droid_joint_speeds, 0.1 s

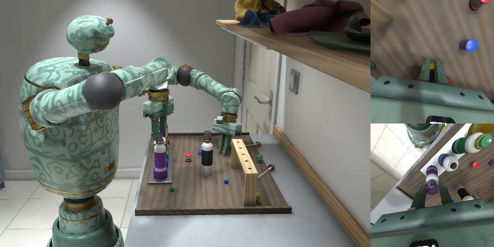R joints 120 29 -94 118 -104 106 -111, 379 -83 173, 0 0 -100, 26 97 0, 31. L joints 100 33 -102 77 -101 91 -106, 557 181 24, -10 -18 -98, -87 50 0, 13. Torso joints 302. Base. Camera 715 -1080 570, -23 92 -32, 97 24 0

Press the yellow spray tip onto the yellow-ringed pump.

[0.13, 0.00, 0.05, -0.11, 0.10, 0.12, -0.15, 0.71, 0.07, 0.02, 0.00, 0.01, 0.01, 0.07, -0.03, 1.00, 0.000, 0.000, 0.000, 0.00]
